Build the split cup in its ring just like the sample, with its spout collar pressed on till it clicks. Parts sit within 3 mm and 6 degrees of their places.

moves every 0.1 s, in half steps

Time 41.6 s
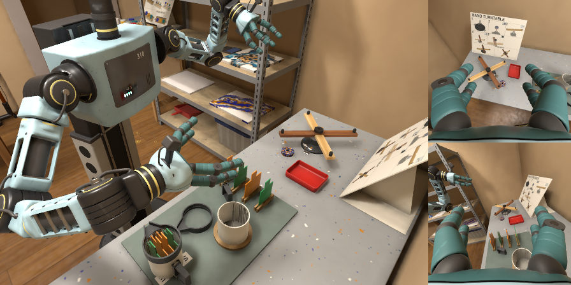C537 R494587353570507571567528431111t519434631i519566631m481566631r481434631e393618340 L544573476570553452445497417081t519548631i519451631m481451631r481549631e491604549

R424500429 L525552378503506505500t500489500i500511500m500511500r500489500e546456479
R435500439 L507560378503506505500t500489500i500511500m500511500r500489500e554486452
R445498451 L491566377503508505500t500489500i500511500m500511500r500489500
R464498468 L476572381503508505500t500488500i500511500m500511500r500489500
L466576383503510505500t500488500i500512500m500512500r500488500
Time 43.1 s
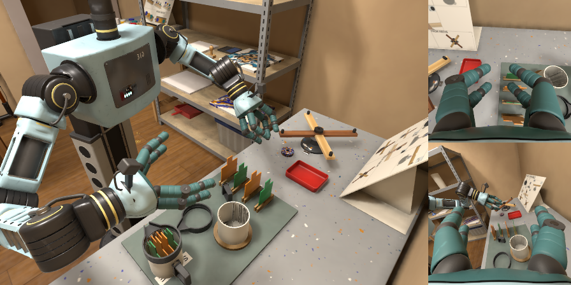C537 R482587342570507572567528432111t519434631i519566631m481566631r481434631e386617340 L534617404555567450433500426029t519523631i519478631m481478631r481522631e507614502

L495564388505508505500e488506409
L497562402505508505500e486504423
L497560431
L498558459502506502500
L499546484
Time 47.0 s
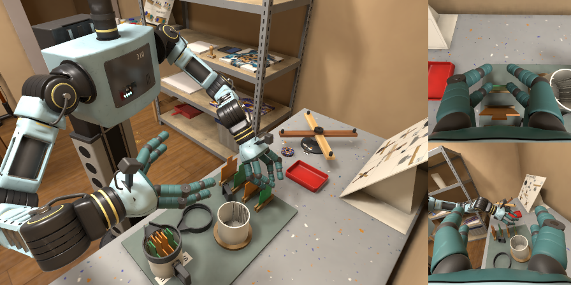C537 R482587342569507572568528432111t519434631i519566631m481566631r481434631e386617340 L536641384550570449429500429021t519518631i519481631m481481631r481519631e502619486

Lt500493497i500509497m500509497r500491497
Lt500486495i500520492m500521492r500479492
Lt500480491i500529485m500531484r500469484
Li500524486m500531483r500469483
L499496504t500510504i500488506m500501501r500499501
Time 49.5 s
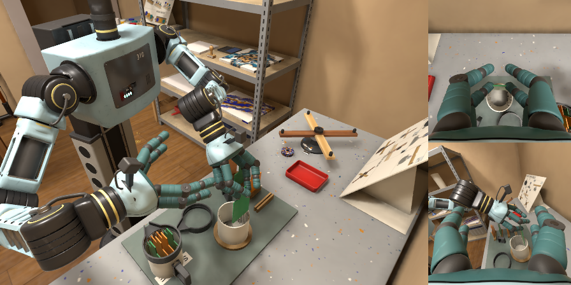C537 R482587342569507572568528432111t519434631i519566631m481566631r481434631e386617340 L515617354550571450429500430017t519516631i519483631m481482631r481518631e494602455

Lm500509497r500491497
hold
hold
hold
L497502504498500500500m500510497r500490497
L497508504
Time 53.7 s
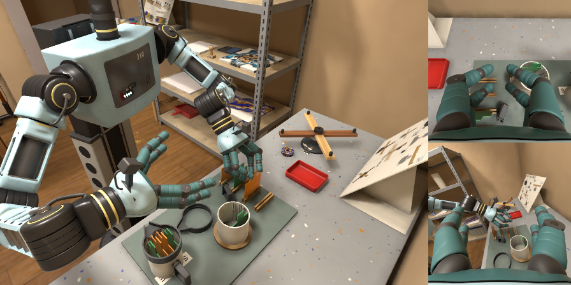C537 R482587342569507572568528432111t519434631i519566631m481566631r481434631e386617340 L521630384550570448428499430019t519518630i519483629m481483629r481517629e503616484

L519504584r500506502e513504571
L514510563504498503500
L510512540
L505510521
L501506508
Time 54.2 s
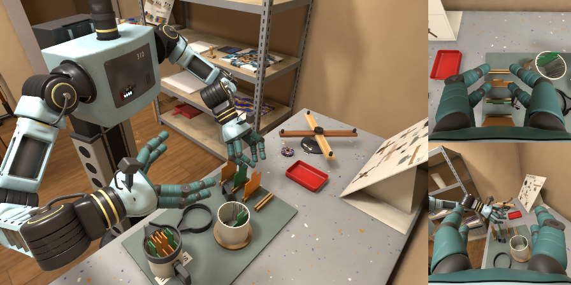C537 R482587342569507572568528432111t519434631i519566631m481566631r481434631e386617340 L524632395549571450429500430030t519523631i519477631m481477631r481523631e504617495

L499504504
hold
hold
hold
L507508497
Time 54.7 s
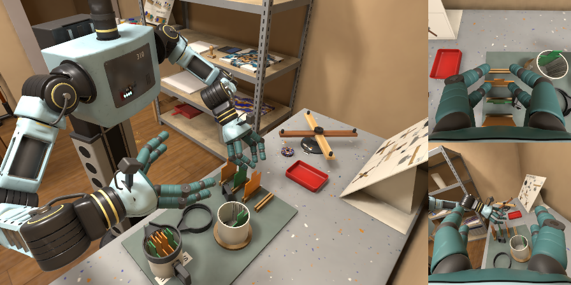C537 R482587342569507572568528432111t519434631i519566631m481566631r481434631e386617340 L524632396549571450429500430030t519523631i519477631m481477631r481523631e504618495

L514516488498500498500
L517528484
L516534486
L509534493
L504530499
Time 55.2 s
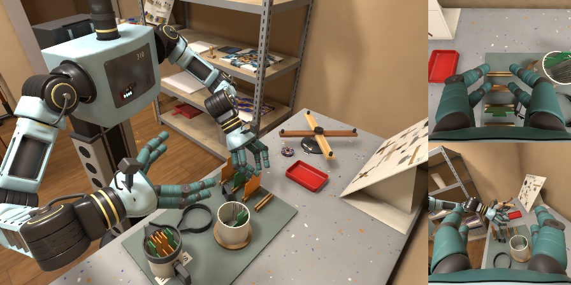C537 R482587342570507572567528432111t519434631i519566631m481566631r481434631e386617340 L528638393550571450429500429030t519523631i519477631m481477631r481523631e503619494

L500522502
hold
hold
L500502502
L500500502
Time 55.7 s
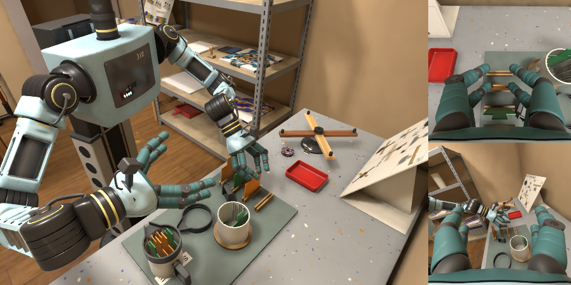C537 R482587342569507572568528432111t519434631i519566631m481566631r481434631e386617340 L528641393550571450429500429030t519523631i519477631m481477631r481523631e502620495

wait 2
Lt500495500i500504500m500505500r500496500
hold
Lt500495500i500504500m500505500r500496500
Lt500497500i500504500m500503500r500496500
Lt500494498i500508498m500510497r500491498
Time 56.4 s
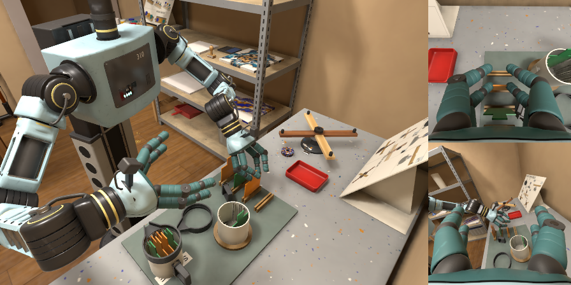C537 R482587342569507572568528432111t519434631i519566631m481566631r481434631e386617340 L528641393550571450429500430020t519518631i519481631m481481631r481520631e502620495

Lt500488495i500519492m500520491r500480492
Lt500485493i500523489m500526487r500475488
L499490504t500504502i500495502m500501500r500498500
L499480504
L500462502e513482492
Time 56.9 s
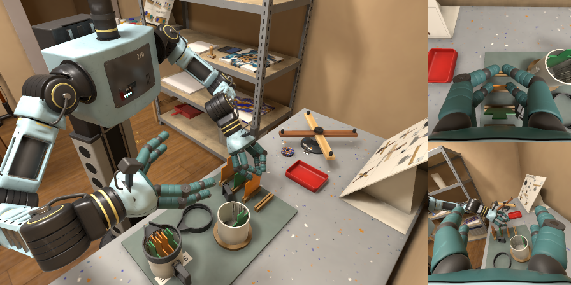C537 R482587342569507572568528432111t519434631i519566631m481566631r481434631e386617340 L528640393550571450429500430008t519513630i519489629m481482631r481519631e502620495

L498444502m500502500r500496500
L496422497i500498501
L494404489m500503500r500495500
L482404463m500504499r500495499
L469414437e504456412
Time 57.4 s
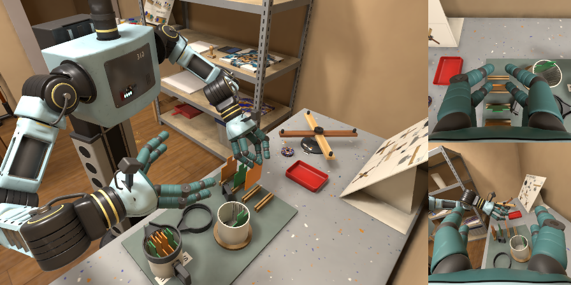C537 R482587342569507572568528432111t519434631i519566631m481566631r481434631e386617340 L527627392550571450429500430017t519516631i519484631m481481632r481518632e506614489

L457434410m500505499r500495498e492454394
L450452395m500506498e481454388
L446462390500502500500r500495498
L446468392m500507498
L451474401r500494498
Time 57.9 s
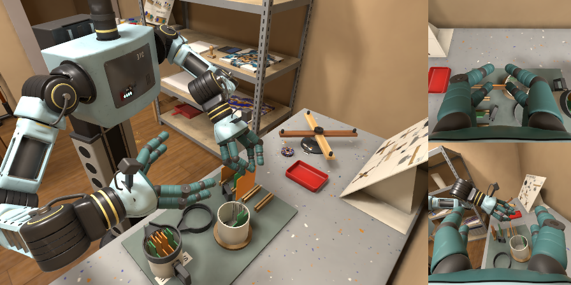C537 R482587342569507572568528432111t519434631i519566631m481566631r481434631e386617340 L518615370549571450429500430017t519516631i519484631m481481632r481518632e502605467

L455486412m500507498
L467506438
L480526462m500508497r500493497
L490528484
L496522497
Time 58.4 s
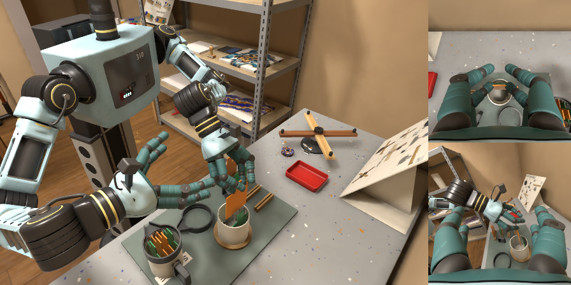C537 R482587342570507572568528432111t519434631i519566631m481566631r481434631e386617340 L512616357549571450429500430017t519516631i519484631m481482631r481518631e495602456

Lm500508497
Lr500492497
Lm500509497
L500500502r500491497
hold
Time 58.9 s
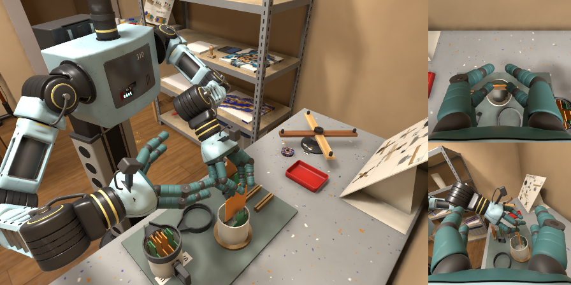C537 R482587342569507572568528432111t519434631i519566631m481566631r481434631e386617340 L512617357549571450429500430017t519516631i519484631m481482631r481518631e495603457

hold
Lr500490497
Lm500510497
L499502504
L499506506498500500500r500489497
L499510506496498497500e505502507
L499512506
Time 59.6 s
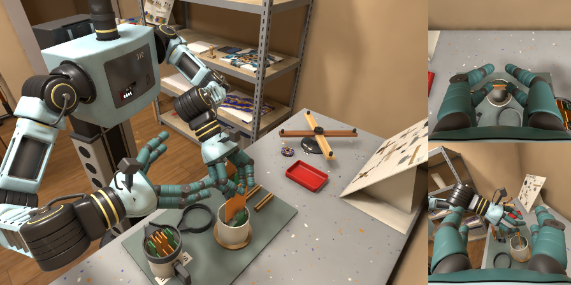C537 R482587342569507572568528432111t519434631i519566631m481566631r481434631e386617340 L512618357550570449429500430017t519516631i519484631m481482631r481518631e495604457

L499514504m500511497r500489497
L499514504
L499514504
L499514504r500488496
Lm500512496
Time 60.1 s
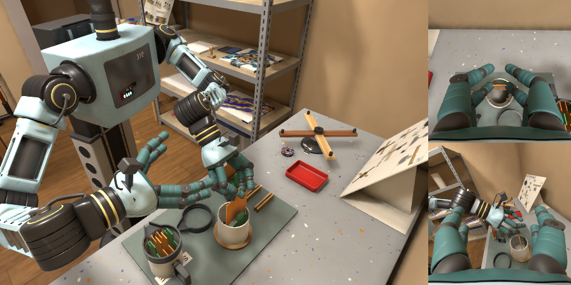C537 R482587342569507572568528432111t519434631i519566631m481566631r481434631e386617340 L512622357551570449429500429017t519516631i519484631m481482632r481518632e495605458

L498504502
hold
Lm500513496r500487496
hold
hold
L499514504m500513495r500487495
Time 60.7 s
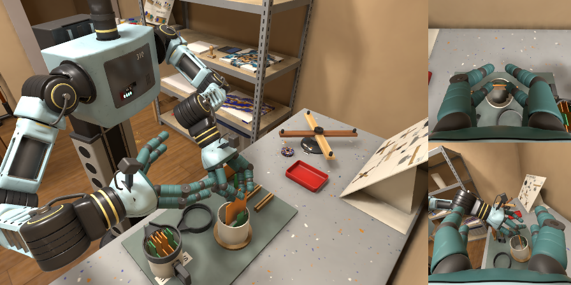C537 R482587342569507572568528432111t519434631i519566631m481566631r481434631e386617340 L512622357551570449429500429017t519516631i519484631m481482632r481518632e495605458

L499530504
L499548504m500514495
L497558504498502500500
L497560504r500486495
L497558504
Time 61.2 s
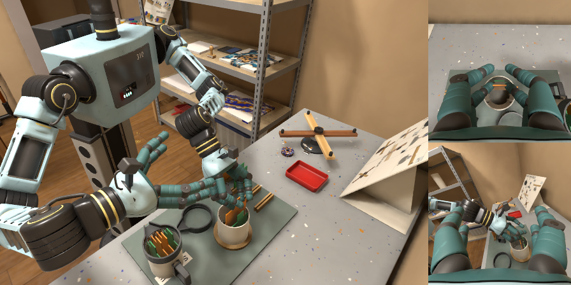C537 R482587342569507572568528432111t519434631i519566631m481566631r481434631e386617340 L512630357550569449429500430017t519516631i519484631m481482632r481517632e494609460

L497550504m500514494
L497542504t500506500i500494500m500509495r500492495e495512505
L497530504t500513500i500488500m500500496r500500496e498506502
L500518502m500498497r500502497
L500508502t500507500i500492500m500497498r500503498
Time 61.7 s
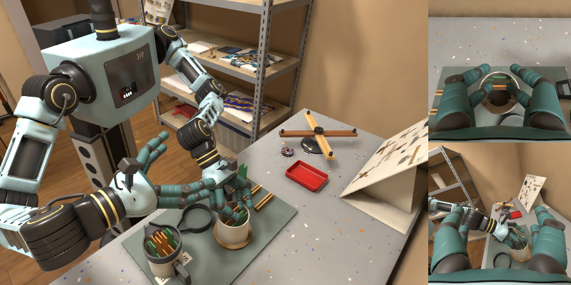C537 R482587342569507572568528432111t519434631i519566631m481566631r481434631e386617340 L512639357550569448428500430036t519527631i519475631m481481629r481519629e493612461

Lm500496499r500505499
Lm500493501r500507501
Lm500492502r500507502
Lm500494503
Lm500496502r500504502
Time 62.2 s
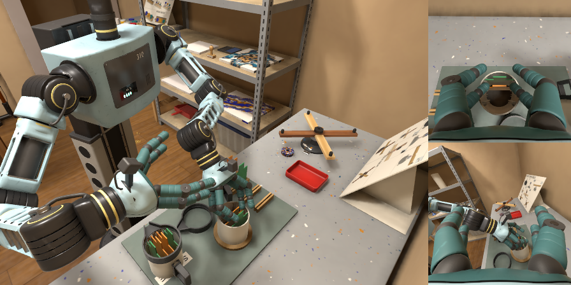C537 R482587342569507572568528432111t519434631i519566631m481566631r481434631e386617340 L512640357550569448428499430041t519529631i519471631m481473630r481527630e493612461

L499484508r500502501
L498460514
L496446538
L495452572e533504546
L492466604502500500500t500495500i500505500m500505500r500495500
